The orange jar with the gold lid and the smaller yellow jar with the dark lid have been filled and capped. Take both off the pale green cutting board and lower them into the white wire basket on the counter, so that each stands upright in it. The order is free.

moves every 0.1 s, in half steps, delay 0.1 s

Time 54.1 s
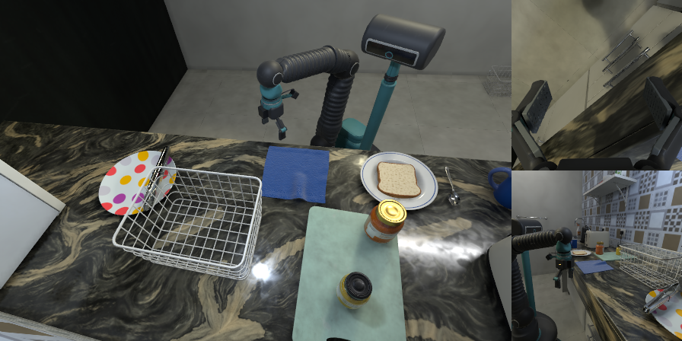C553 R501666422500600500556500417096e572640480

hold
R500494500
R500482500e500482500
R500466500e500464500
R500452500e500454500
R500448500e499456497
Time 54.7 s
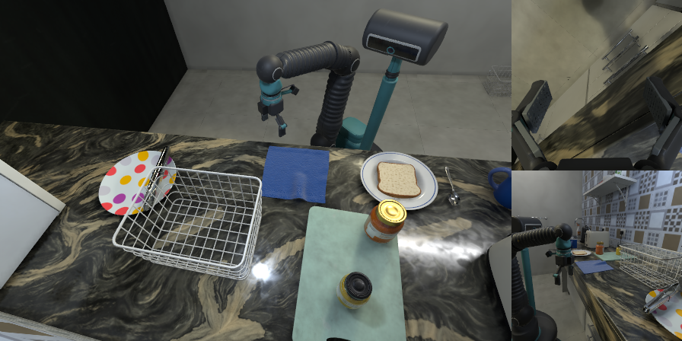C553 R501661422500600500556500417096e572637480

R500452500e498458499
R500456500e498458499
R500458500e500458500
R500464500e502458501
R500478500e503464503
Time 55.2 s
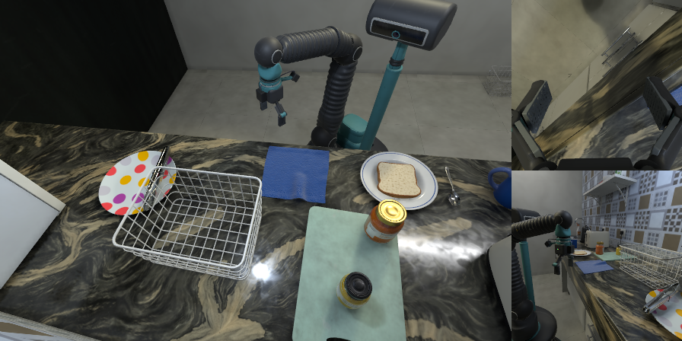C553 R501649422500600500556500417096e571625479

hold
hold
hold
hold
hold
R502480494500496500500
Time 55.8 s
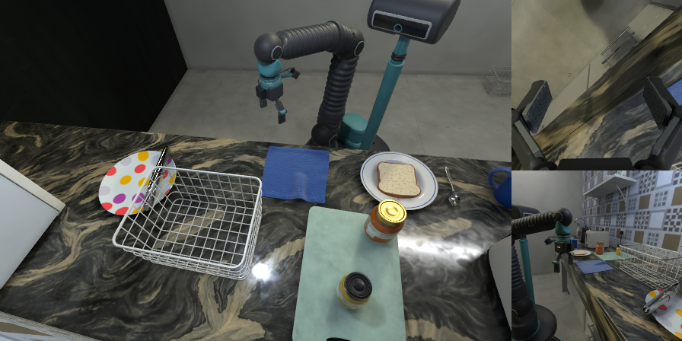C553 R501647422500600500556500417096e572621480

R505462487499488502500
R512446470497472503500
R519440452497456503500
R524446438498446506500
R526454433497440508500
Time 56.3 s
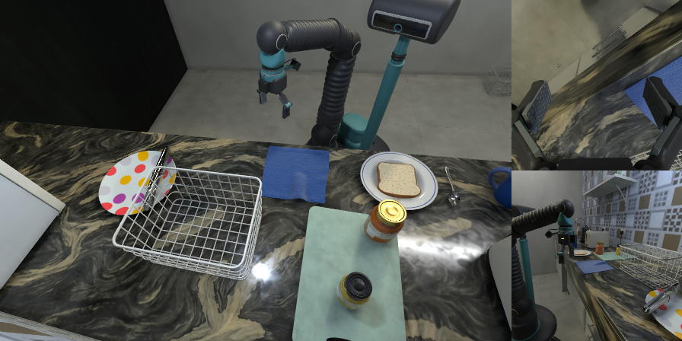C553 R503636416498600498571500429096e567620477

R526460433495438509500
R526466433495438509500
R526470433495438509500
R526472433497440509500
R526476433496440511500
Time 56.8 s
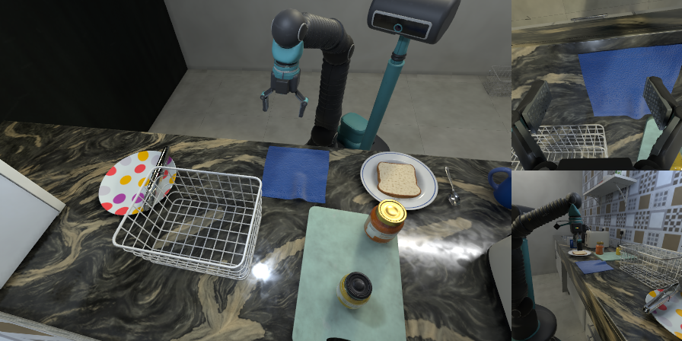C553 R510626398492599493597506478096e560620470

R526478431495440513500
R526480433495440513500
R524484432497440514500
R525484435497440516500
R526486433497442516500
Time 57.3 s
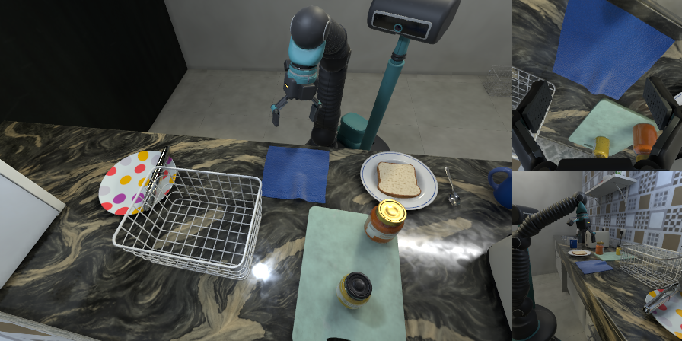C553 R517620380486598485593518532096e556620461

R526486433496442518500
R524488432495442520500
R526488433497442520500
R524492432497442520500
R524494432496442522500
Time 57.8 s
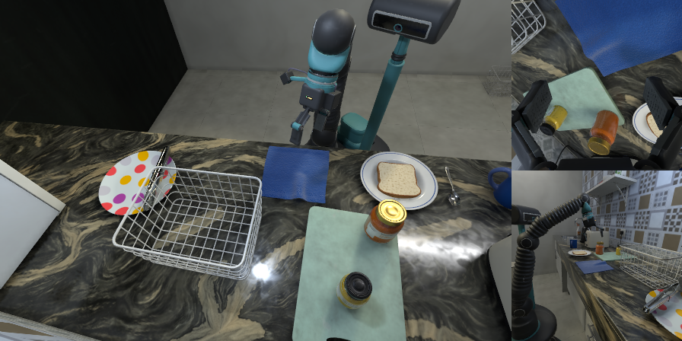C553 R524617362481595474559532574096e555622450

R525492435496444524500
R526494433497444527500
R526494433497444527500
R524496430496446528500
R524498430496446528500
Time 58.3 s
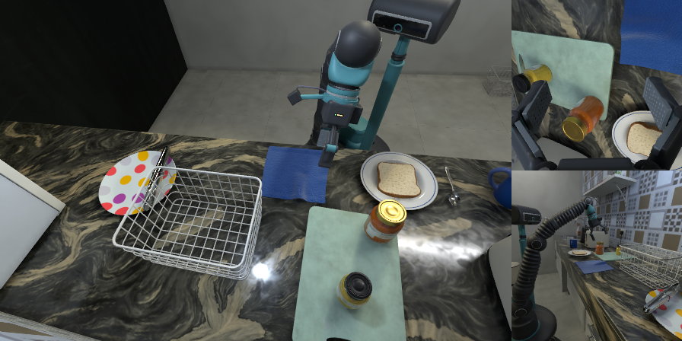C553 R531615344477589461505541591096e556624441

R524498432498446531500
R524500432498448531500
R524500430495448532500
R524502430494448534500
R524502430496450537500
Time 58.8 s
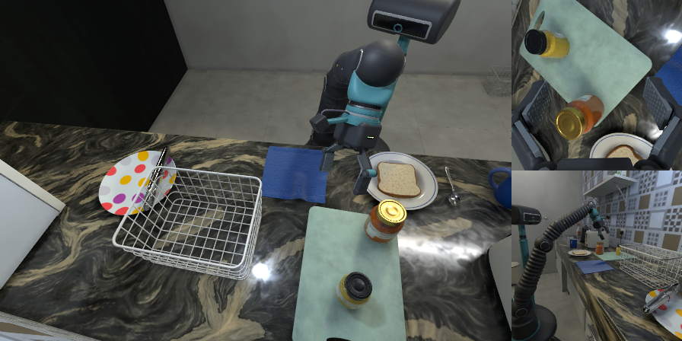C553 R537615325476582448451536579096e557627431

R525506428496452537500
R523510428496452537500
R520510431493454538500
R519512435494462534500
R515516444495470528500
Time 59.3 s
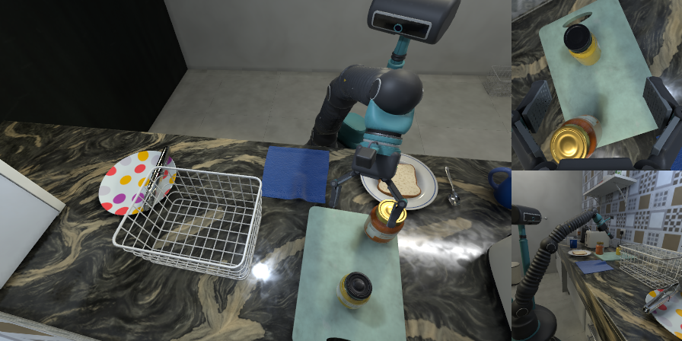C553 R543617306476571434413514547096e559631424

R507518456495478520500
R502516471498486512500
R500510483498494506500
hold
hold
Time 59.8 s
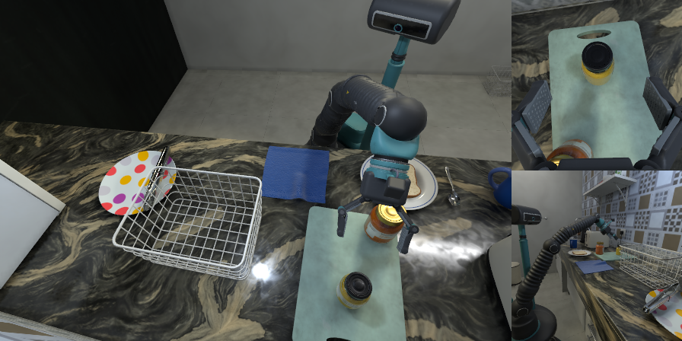C553 R546621296477566429405500531096e560633420

hold
R496514492
R493530483
R490550469
R485562463
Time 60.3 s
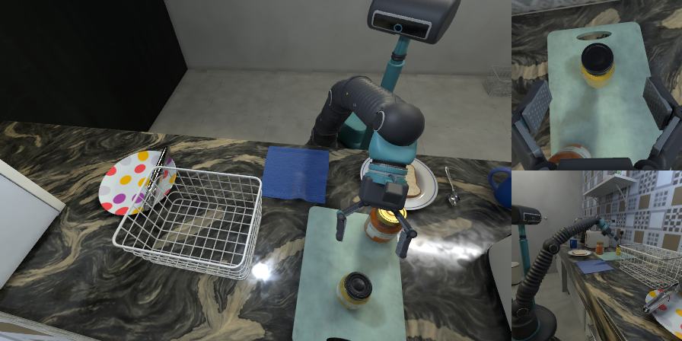C553 R545624294477566428405500531096e560632421

R483568458
R486560461
R490548467
R492536476
R493526483
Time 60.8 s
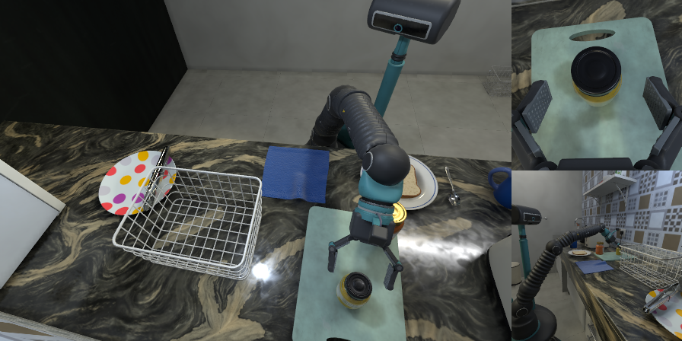C553 R541640284477566428405500531096e558635417

R496520488
R498510495
hold
R500500500
R500500500500500500460
R500500500500500500460
R500498500500500500460
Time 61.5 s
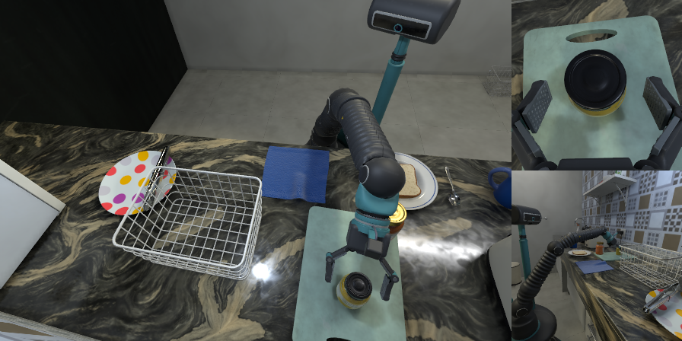C553 R540644281477566428405500531096e558636415

hold
R499500502500500500460
R499500502500500500460
R500498500500500500460
R500498500500500500490
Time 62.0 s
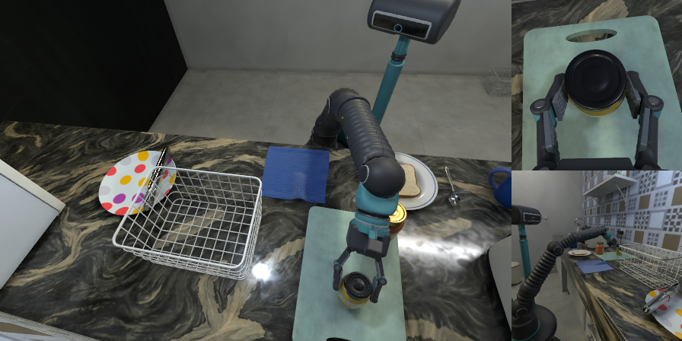C553 R540644281477566428405500531059e558636415

R500498500500500500490
R499498502500500500490
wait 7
R499496502
hold
hold
hold
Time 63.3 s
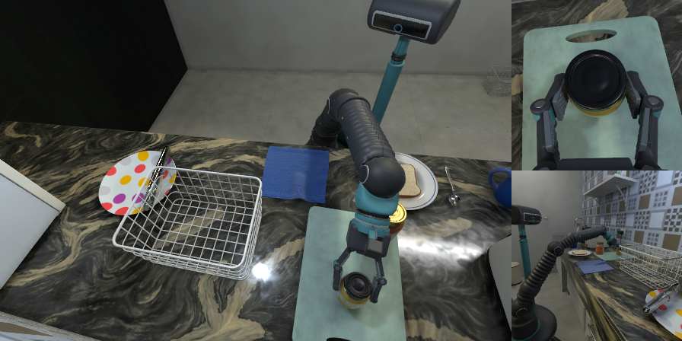C553 R540644281477566428405500531059e558636415

R498482506
R492462512
R475438523500502500500
R462424531497504501500
R451416542497506501500
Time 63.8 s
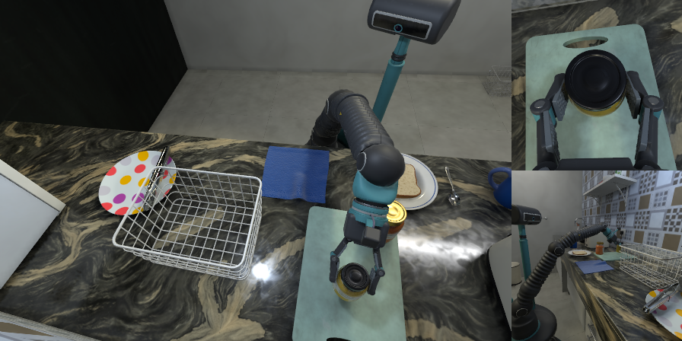C553 R537635284476566429405500532059e557636414

R447418547496508501500
R441424553495510502500
R440428557495512502500
R436430560495514502500
R434438562497516503500
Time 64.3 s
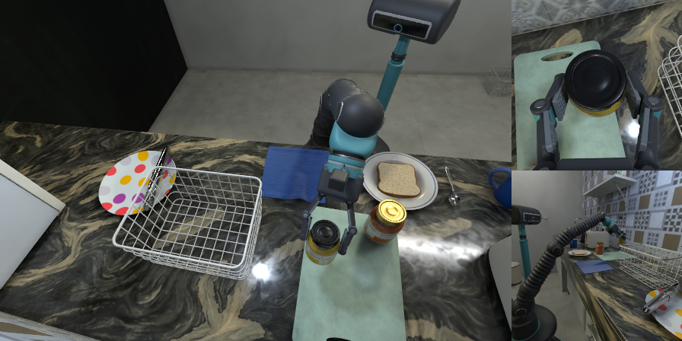C553 R522615298469562428408500539059e553635417

R430444567497518503500
R426452567495520502500
R420460565495522502500
R416468564497522501500
R411478560499524502500
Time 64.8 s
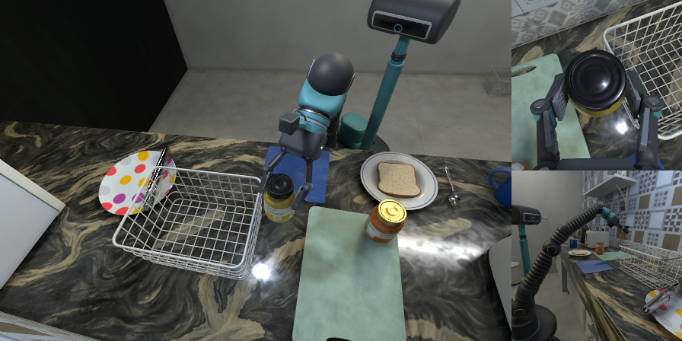C553 R502602315456559432416500555059e548632423

R407488554499524502500
R402500548499526502500
R401508541500526500500
R410512532500522500500
R420516523500518500500
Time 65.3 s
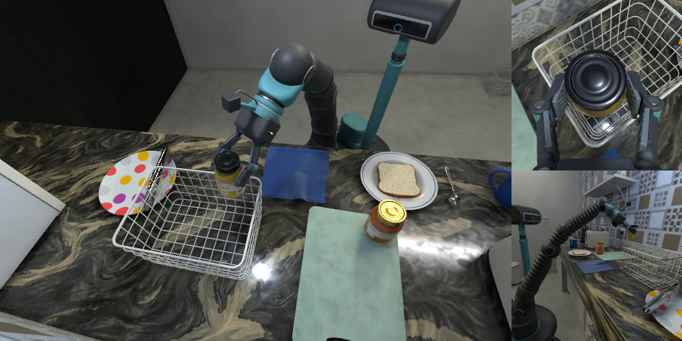C553 R477601328442559444430500572059e541632426

R442514516500514500500
R461510510502510501500
R483502505500506500500
hold
hold
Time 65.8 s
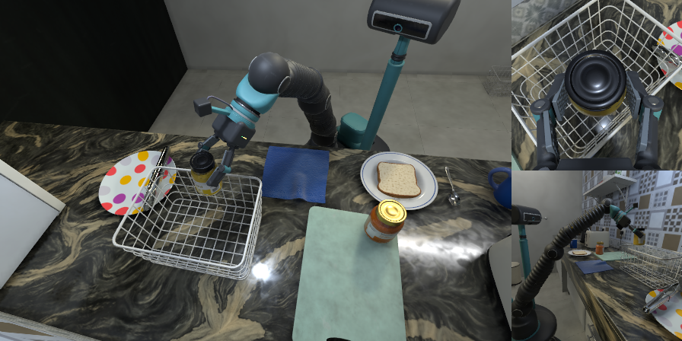C553 R466604331437559450437500578059e536634424

hold
hold
hold
R500500500
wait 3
R493510495
R483524488503500499500
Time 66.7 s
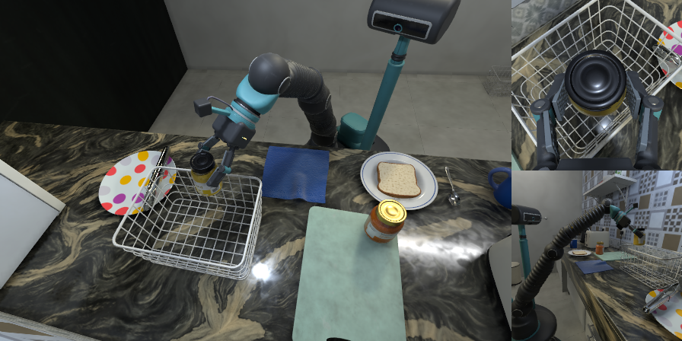C553 R466604331437559450438500578059e536634424

R470540477
R461552467503498497500
R456560463
R454564463501500496500
R457562466501500496500
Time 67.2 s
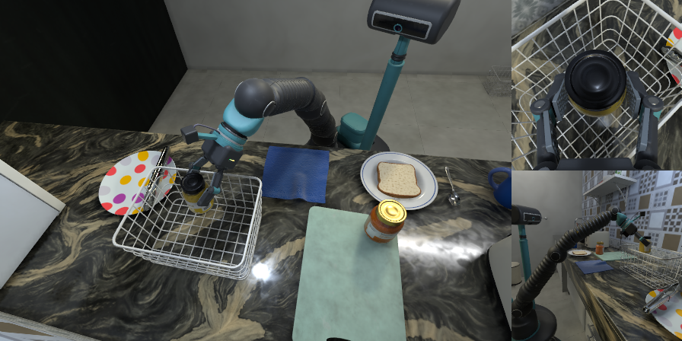C553 R457616324439562450437500578059e532637420

R455562465503500497500
R458564464
R457564466503500499500
R465558473501500498500
R474554478501500498500
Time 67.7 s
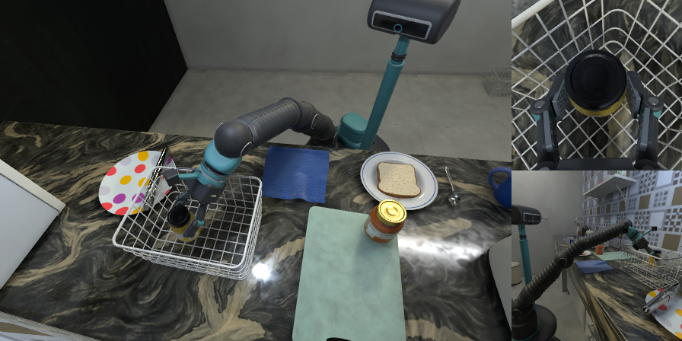C553 R446633314440565452437500578059e524645413

R487540489
R493532495
R500522500
R500516500
R502508501
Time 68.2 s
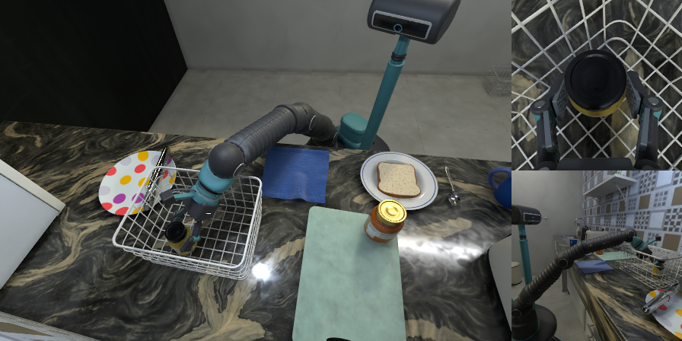C553 R441645311441565452437500578059e524645414

R501502503501500498500
hold
R500500500
hold
R500500500500500500516
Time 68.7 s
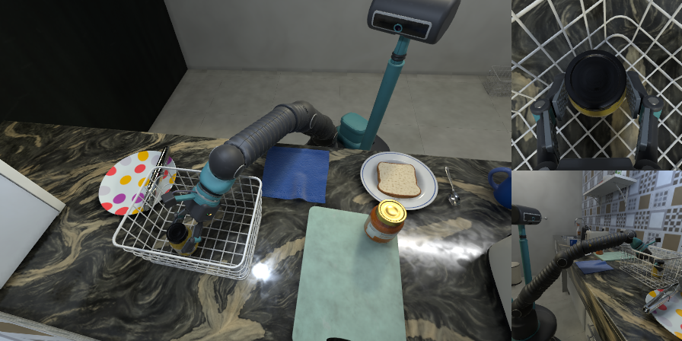C553 R442646311441566452437500578059e524644414

hold
hold
hold
hold
hold
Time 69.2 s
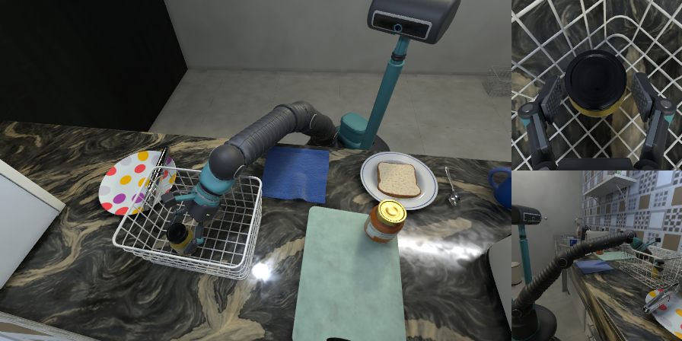C553 R442646311441566452437500578075e524644414

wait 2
R500484500
R503462503
R516440514499500502500
R532424528
R547414540497500503500
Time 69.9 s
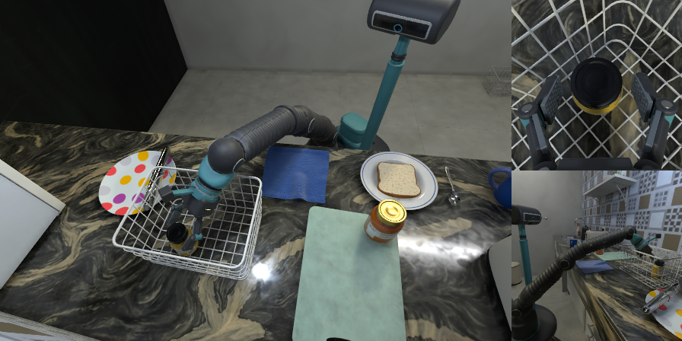C553 R443639312441565452437500578075e523646412

R555418543496500505500
R562428541
R569442533499498502521
R582456525500498500500
R596464521501496498500
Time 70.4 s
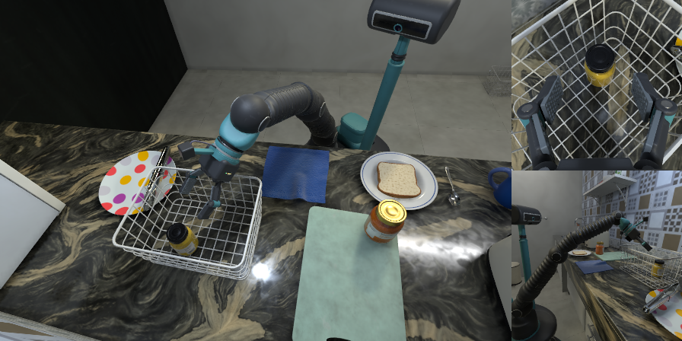C553 R458619322439562451437500577075e532637421

R605474516501496496500
R607478514501496496500
R609484511503496497500
R609486509504496495500
R607488508504496495500
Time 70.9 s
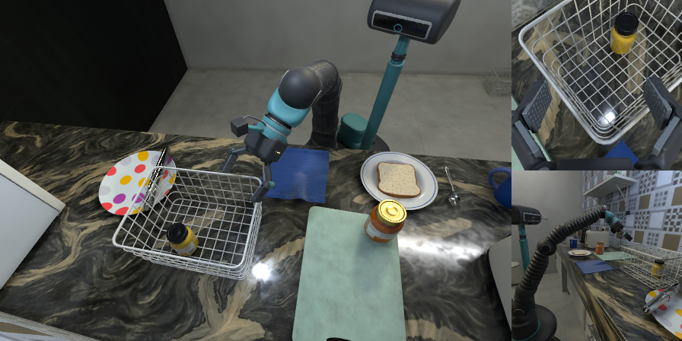C553 R483612326442563449434500575096e546628431

R607492508504494495500
R609494509
R610496507503494497500
R610498507504494495500
R608500506504494495500
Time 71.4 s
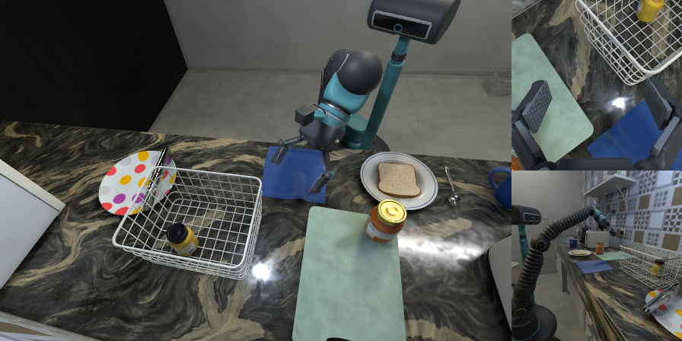C553 R515610328446567448431500572096e556625437

R611502505
R611502505503496497500
R609506504504494495500
R607508504504494495500
R609510502504494495500
